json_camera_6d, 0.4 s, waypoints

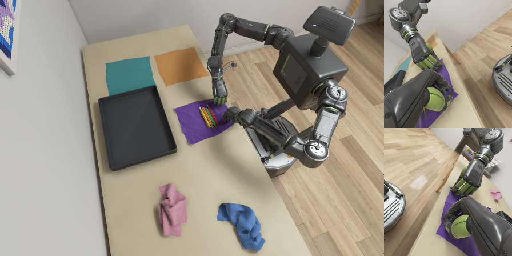R 166 -155 1320, 1 53 85, 27 81 -52, 0, tips 16 48 119, 21 57 123, 4 59 123, -13 60 122, -27 62 109. L 221 -38 1246, -2 50 86, 37 81 -46, 0, tips 17 -44 121, 21 -58 124, 4 -58 124, -12 -56 122, -28 -58 109. Base. Camera 1835, 0 -52 -85
{"right": {"position": [0.166, -0.155, 1.320], "rotation": [0.962, -0.236, 0.134, 0.272, 0.811, -0.518], "gripper": 0.000, "thumb": [0.016, 0.048, 0.119], "index": [0.021, 0.057, 0.123], "middle": [0.004, 0.059, 0.123], "ring": [-0.013, 0.060, 0.122], "little": [-0.027, 0.062, 0.109]}, "left": {"position": [0.221, -0.038, 1.246], "rotation": [0.930, -0.309, 0.201, 0.368, 0.807, -0.461], "gripper": 0.000, "thumb": [0.017, -0.044, 0.121], "index": [0.021, -0.058, 0.124], "middle": [0.004, -0.058, 0.124], "ring": [-0.012, -0.056, 0.122], "little": [-0.028, -0.058, 0.109]}, "base": [0.000, 0.000, 0.000]}

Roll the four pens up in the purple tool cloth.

{"right": {"position": [0.167, -0.153, 1.321], "rotation": [0.962, -0.238, 0.133, 0.272, 0.813, -0.515], "gripper": 0.000, "thumb": [0.017, 0.052, 0.118], "index": [0.021, 0.054, 0.122], "middle": [0.004, 0.058, 0.123], "ring": [-0.013, 0.058, 0.122], "little": [-0.027, 0.060, 0.109]}, "left": {"position": [0.221, -0.039, 1.250], "rotation": [0.930, -0.308, 0.201, 0.367, 0.805, -0.465], "gripper": 0.000, "thumb": [0.017, -0.052, 0.117], "index": [0.021, -0.050, 0.122], "middle": [0.004, -0.055, 0.124], "ring": [-0.012, -0.055, 0.121], "little": [-0.028, -0.056, 0.109]}, "base": [0.000, 0.000, 0.000]}
